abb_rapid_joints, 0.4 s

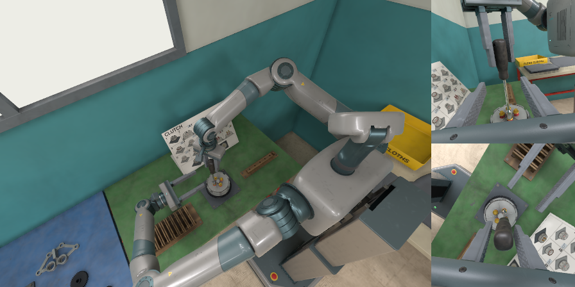R joints 124 -20 -105 82 127 -71 155, 425 266 270, 0 0 -100, 90 44 0, 44. L joints 41 84 -63 101 -6 76 -111, 431 349 231, -5 -100 -3, -100 5 0, 70. Torso joints 713. Base. Camera -1 473 1065, 53 -30 -80, -57 -82 -8
T_ROB_R: MoveAbsJ [123.7,-19.8,-104.7,81.8,126.9,-71.4,155.1], vmax, fine, tool0;
T_ROB_R: g_MoveTo 43.8;
T_ROB_L: MoveAbsJ [41.0,84.2,-62.5,100.6,-5.7,76.0,-110.5], vmax, fine, tool0;
T_ROB_L: g_MoveTo 70.2;
Set_torso [712.6];
Set_base [0.0,0.0,0.0];

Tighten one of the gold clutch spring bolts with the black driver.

T_ROB_R: MoveAbsJ [119.4,-19.1,-100.3,81.4,121.4,-75.9,129.4], vmax, fine, tool0;
T_ROB_L: MoveAbsJ [41.0,84.2,-62.5,100.6,-5.8,76.0,-110.5], vmax, fine, tool0;
Set_base [0.1,0.0,0.0];
